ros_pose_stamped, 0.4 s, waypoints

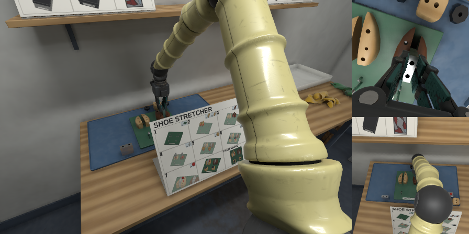R 815 -364 95, 0 1 -100, -11 -99 -1, 17. Base. Head -31 39. Camera 124 -45 638, 66 -40 -63, -51 -86 0
pose: {position: {x: 0.8148, y: -0.3644, z: 0.0945}, orientation: {x: -0.999, y: 0.053, z: 0.000, w: 0.004}}
gripper: {position: 0.0166}
base: {forward: 0.0000, left: 0.0000, turn_left: 0.000}
head: {pan: -0.540, tilt: 0.686}

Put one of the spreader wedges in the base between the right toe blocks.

pose: {position: {x: 0.8155, y: -0.3641, z: 0.0786}, orientation: {x: -0.999, y: 0.053, z: 0.000, w: 0.004}}
gripper: {position: 0.0000}
base: {forward: 0.0001, left: 0.0000, turn_left: 0.000}
